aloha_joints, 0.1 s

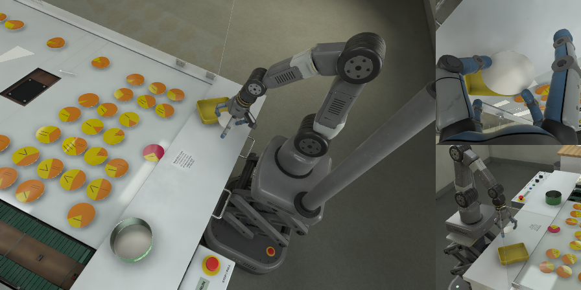R joints 5 -2 141 -5 25 -11, 303 -31 97, 25 -6 -97, 95 18 24, 62, tips 0 -38 118, 78 0 121, 0 38 118, -76 0 122. Torso joints 136. Camera 201 601 803, 10 -58 -81, -91 -39 17
[0.083, -0.031, 2.469, -0.088, 0.443, -0.185, 0.49, 0.000, -0.038, 0.118, 0.078, 0.000, 0.121, 0.000, 0.038, 0.118, -0.076, 0.000, 0.122, 0.136]

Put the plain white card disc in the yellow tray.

[0.167, -0.049, 2.449, -0.074, 0.371, -0.440, 0.37, 0.000, -0.028, 0.116, 0.078, 0.000, 0.121, 0.000, 0.023, 0.113, -0.076, 0.000, 0.121, 0.136]
